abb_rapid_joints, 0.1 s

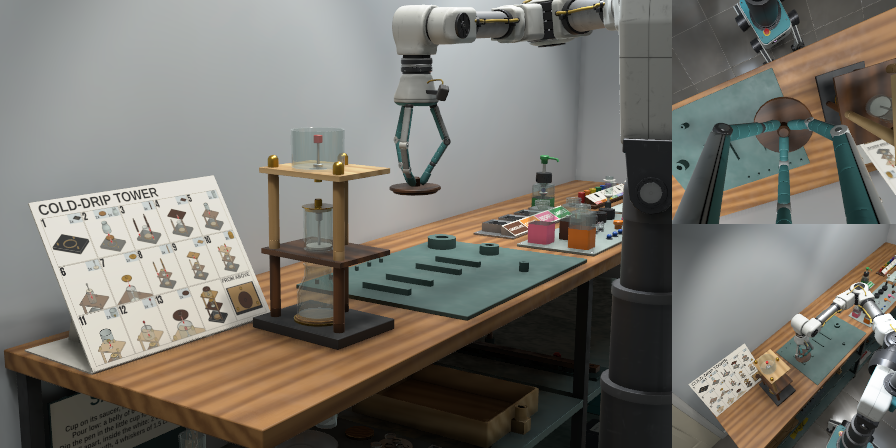R joints 84 50 -91 127 84 -89 50, 468 -155 263, 0 0 -100, 88 47 0, 14, tips 0 -13 198, 10 7 199, -13 7 199. Torso joints 529. Base. Camera -185 1524 518, 43 -88 -19, -90 -44 0
MoveAbsJ [84.2,49.7,-90.7,127.2,83.6,-88.6,49.7], vmax, fine, tool0;
g_MoveTo 14.1;
Set_thumb [0.0,-12.9,198.5];
Set_index [10.4,6.6,199.3];
Set_middle [-13.2,7.5,199.1];
Set_torso [528.6];
Set_base [0.0,0.0,0.0];

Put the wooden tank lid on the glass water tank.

MoveAbsJ [89.0,43.6,-87.6,123.0,90.1,-92.1,51.5], vmax, fine, tool0;
g_MoveTo 0.0;
Set_thumb [0.0,1.5,193.6];
Set_index [-10.3,-3.0,190.3];
Set_middle [7.9,-4.5,190.1];
Set_torso [527.3];
Set_base [0.2,0.0,0.0];
